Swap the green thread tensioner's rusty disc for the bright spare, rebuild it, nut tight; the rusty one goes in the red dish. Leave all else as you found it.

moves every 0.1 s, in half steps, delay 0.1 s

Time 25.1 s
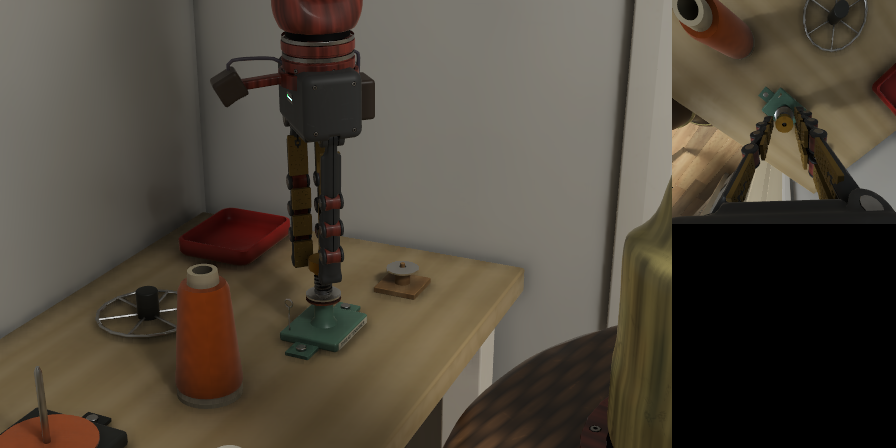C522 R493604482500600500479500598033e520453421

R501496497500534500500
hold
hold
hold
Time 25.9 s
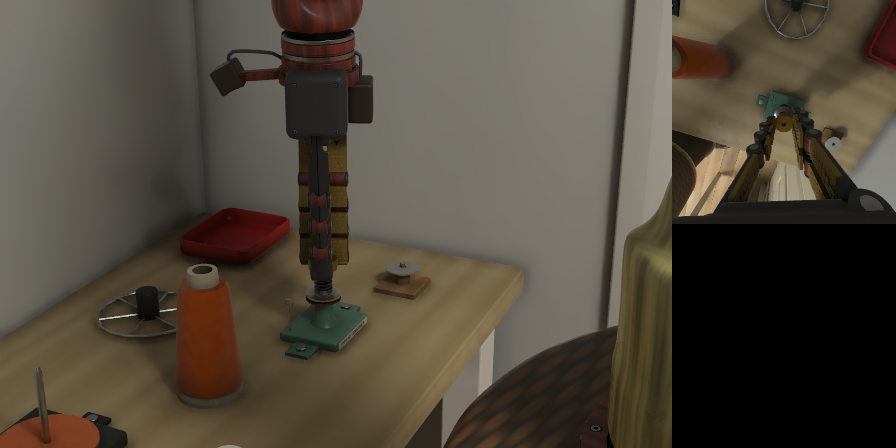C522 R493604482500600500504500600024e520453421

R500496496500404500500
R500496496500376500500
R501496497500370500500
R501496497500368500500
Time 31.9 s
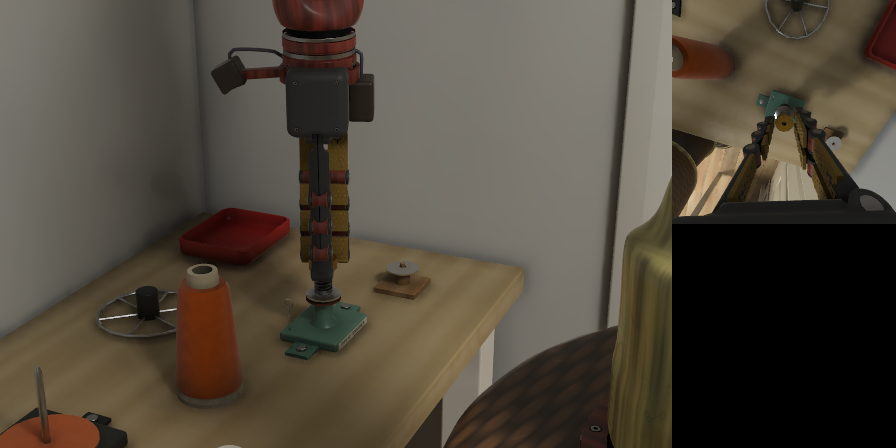C522 R493603482500600499504501600027e521453421

Re495498507
hold
hold
hold
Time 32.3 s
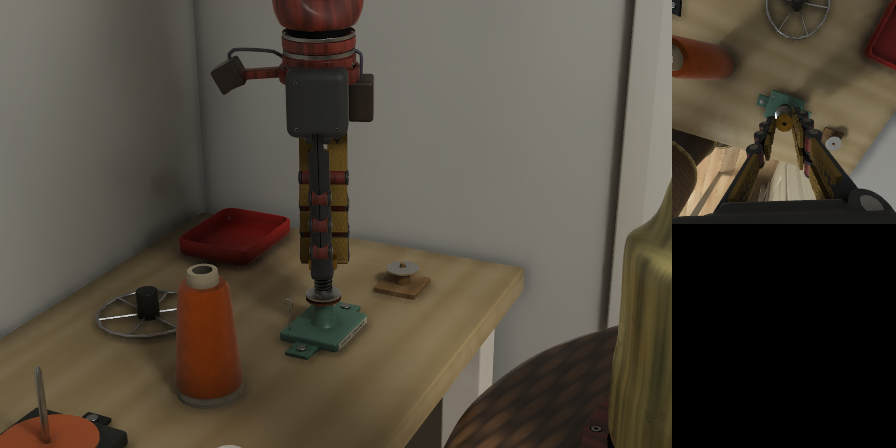C522 R493603482500600499504501600024e520452421

R499496498501492502500
R499496498502450499500
R501496497502404499500
R501494497500376500500
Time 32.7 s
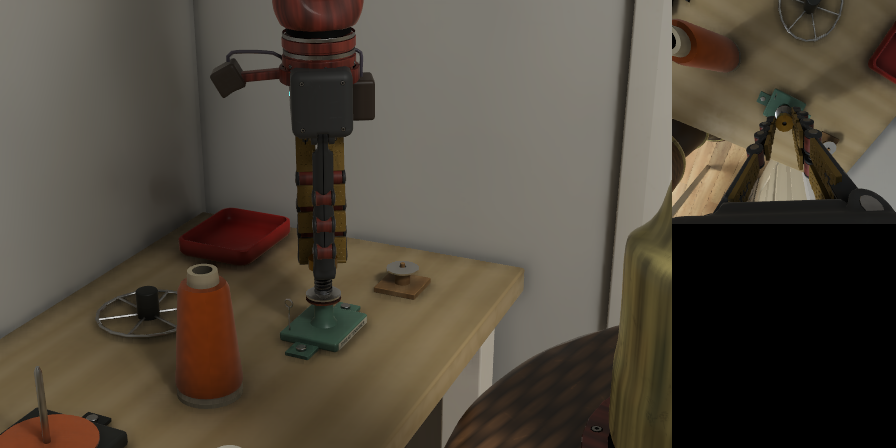C522 R493603482501600500483501599024e520452421

R501494497500370500500
R501494497500370500500
R501494497500370500500
R501494497500370500500
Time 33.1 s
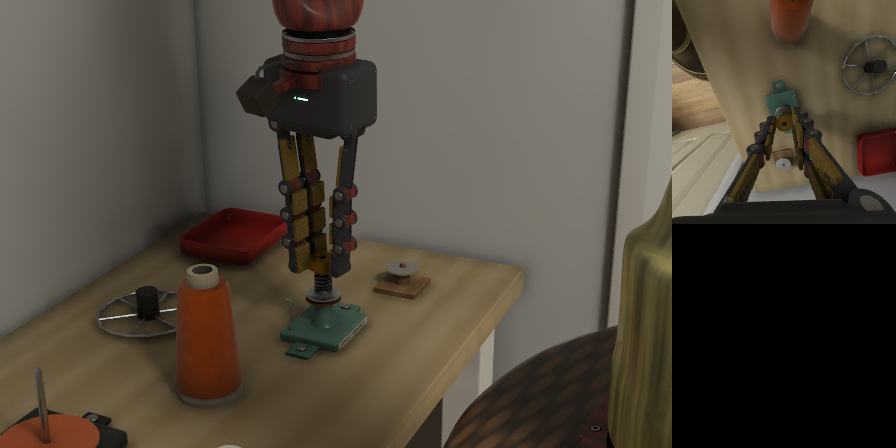C522 R494603482500600500413500549024e520452421

R501492497500370500500
R501492497500370500500
R501492497502368499500
R501492497502368499500
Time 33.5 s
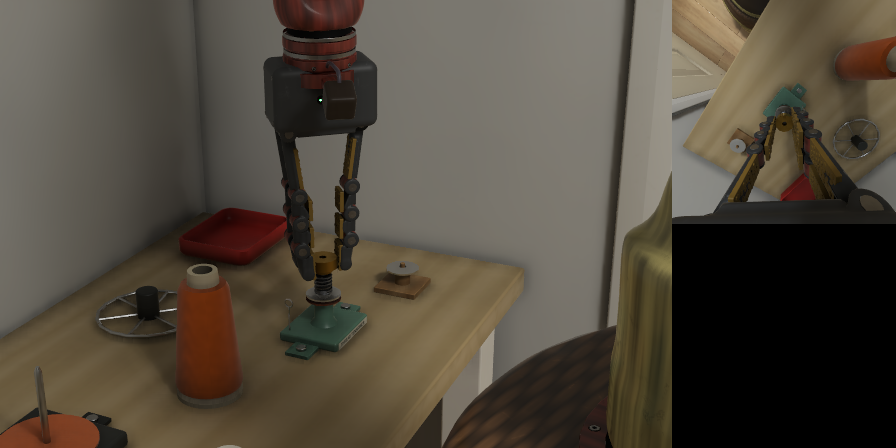C522 R493603482500600500404500473024e521452421

R501492497502370499500
R501492497501370497500
R501490497501370497500
R501490497501368497500
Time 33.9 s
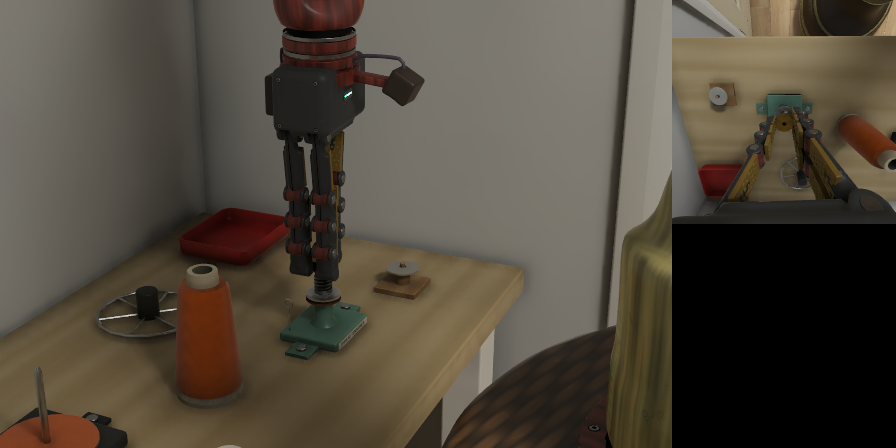C522 R493603482500600500472500404024e521452421

R501490497502370499500
R501490497502370499500
R501490497502370499500
R501490497502368499500
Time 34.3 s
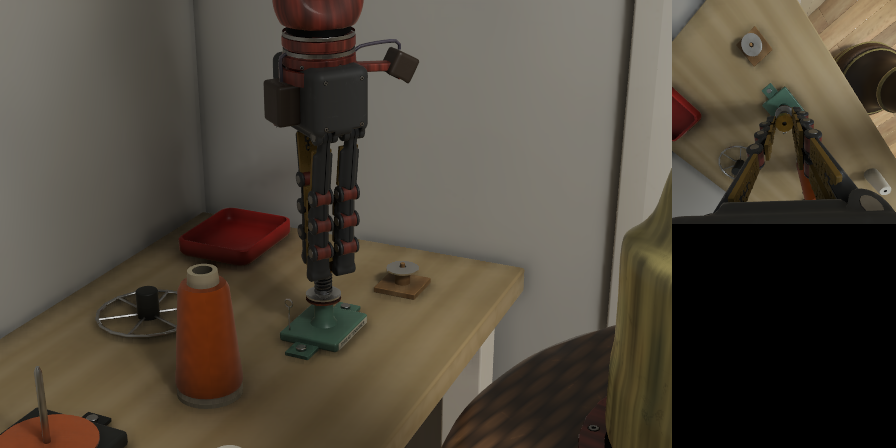C522 R493603482500600499557500418024e521452421

R501488497502368499500
R501488497502368499500
R501488497502378499500
R502488499503420501500
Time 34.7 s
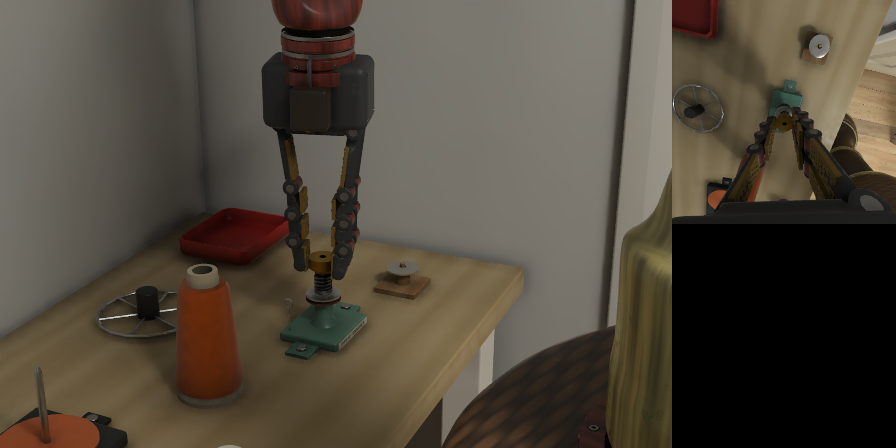C522 R493603482500600499600500494024e521452421

R501496497500466500500
R501500497500494500500
hold
hold
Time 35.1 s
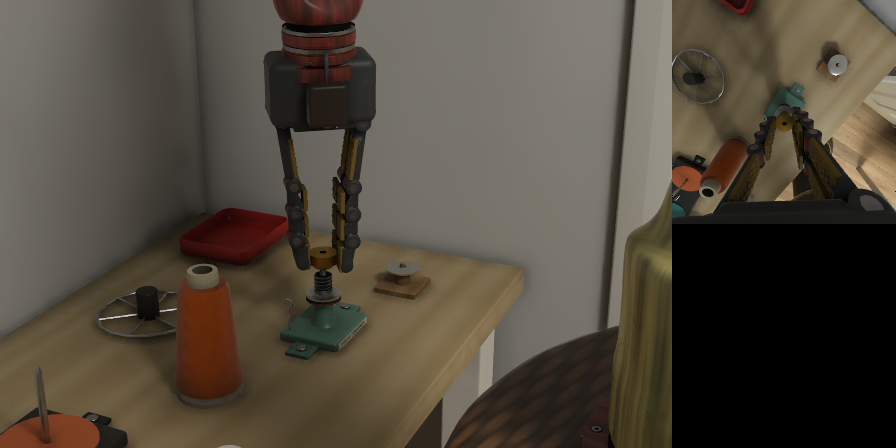C522 R493602482500600500598500519024e521452420

R501482497500500500507
R499470498
R492468506500504500500
R484478513500512500500
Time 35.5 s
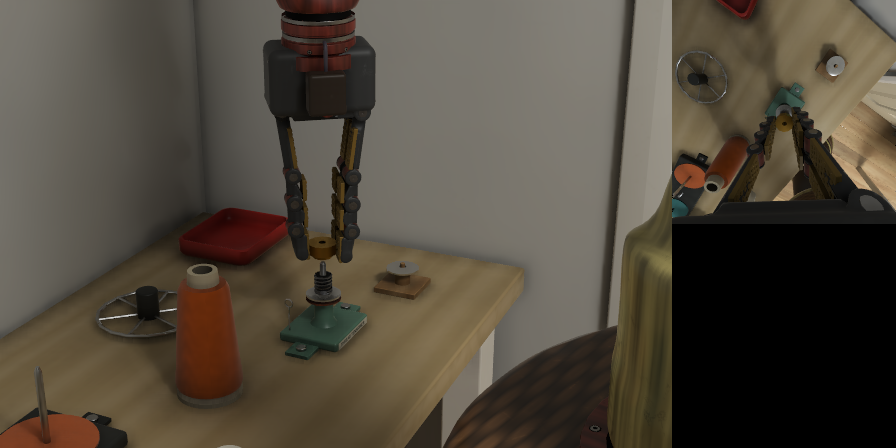C522 R493599482500600500598500519024e521450419

R471484523500532500500
R463490530500554500500
R456500538500572500500
R452510542501578502500
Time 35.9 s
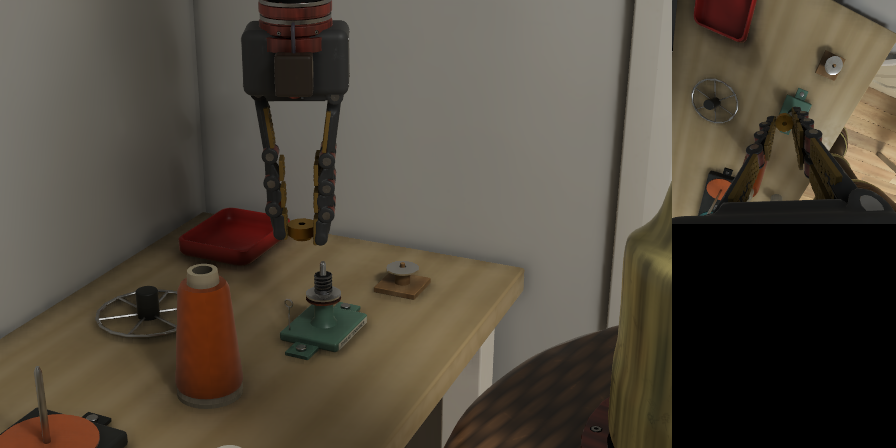C522 R487597487500600499600500492024e519451421

R457532539503564501500
R465552529503546501500
R479570515501524502500
R487572509
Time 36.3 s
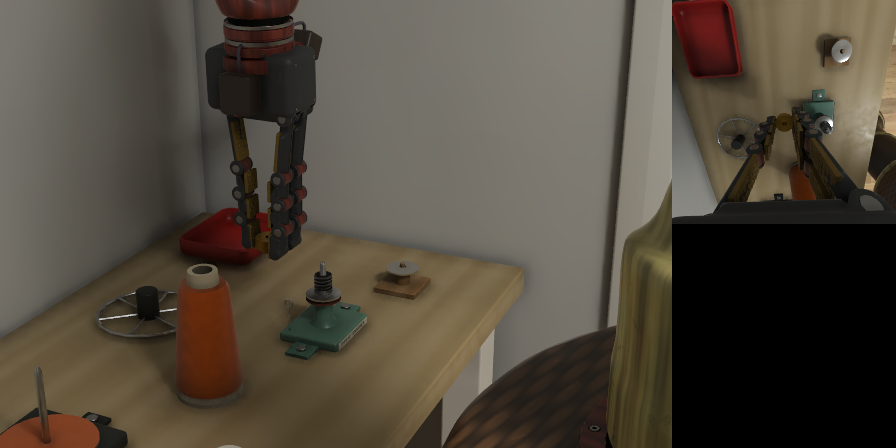C522 R479605495500600500588500453024e513460427

R496562502
R499544498
R501528497
R501522497502500499518
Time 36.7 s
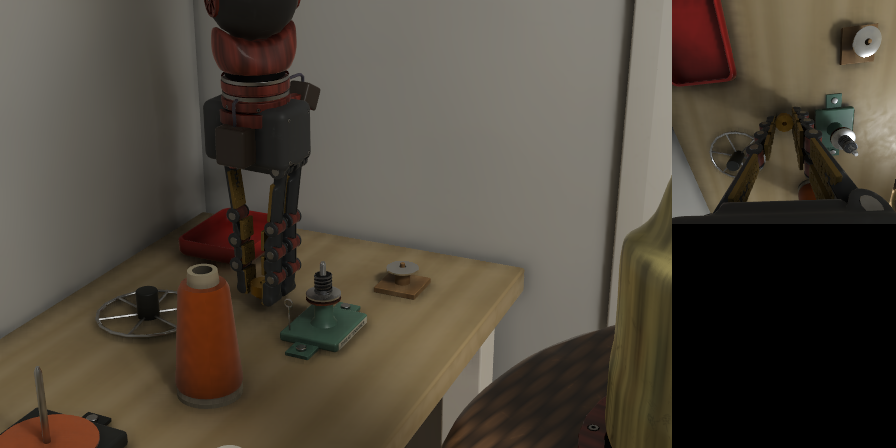C522 R478616496499600499588500452024e511469432

R501512497
hold
hold
hold
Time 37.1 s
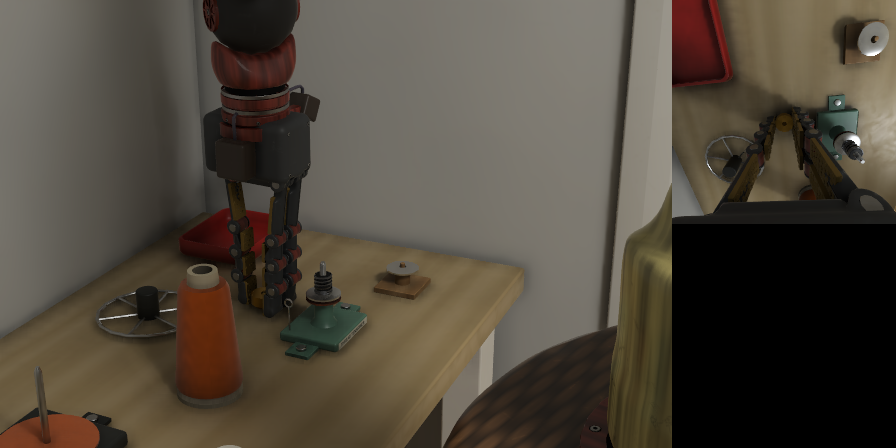C522 R478619496500600500588500452025e510471433

hold
hold
hold
hold
